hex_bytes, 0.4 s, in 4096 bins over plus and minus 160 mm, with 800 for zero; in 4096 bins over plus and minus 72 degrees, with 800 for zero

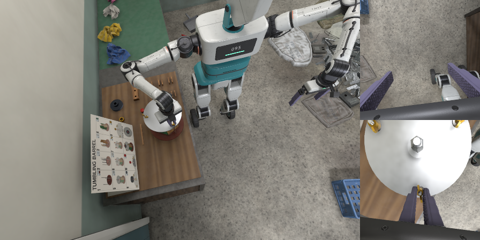R -134 959 400, 0 100 0, 86 0 51, 14. L 573 923 489, 0 100 0, -98 0 -21, 128. Base. Camera 1163, -9 91 40, 100 10 0

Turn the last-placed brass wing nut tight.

800800800800800809BC4800800800800800800000800800800
